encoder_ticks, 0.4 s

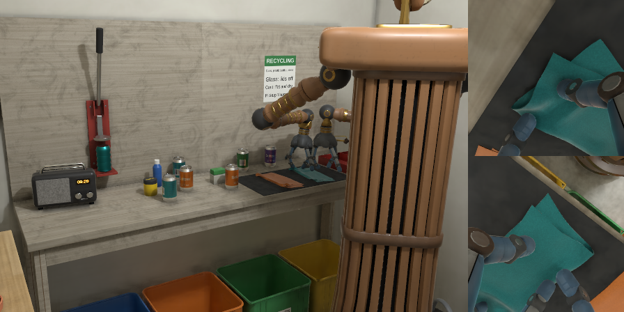R joints -6 54 -79 88 53 -97 -34, 495 253 75, 0 0 -100, -52 85 0, 41, tips 0 -30 179, 146 0 157, 0 31 179, -146 0 158. L joints 62 58 -95 94 56 -96 155, 631 387 27, -10 11 -99, 50 -85 -14, 42, tips 0 31 179, 144 0 159, 0 -30 179, -146 0 158. Torso joints 515. Base. Camera -1853 336 739, 95 16 -26, 17 -99 1
1978,2664,1151,3048,2651,939,1666,41,0,-30,179,146,0,157,0,31,179,-146,0,158,2756,2712,964,3123,2683,958,3812,42,0,31,179,144,0,159,0,-30,179,-146,0,158,515,0,0,2048

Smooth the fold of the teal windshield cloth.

1978,2664,1151,3047,2651,939,1666,41,0,-30,179,146,0,158,0,31,179,-146,0,158,2756,2711,963,3121,2681,960,3811,41,0,31,179,146,0,158,0,-30,179,-146,0,158,515,0,0,2048
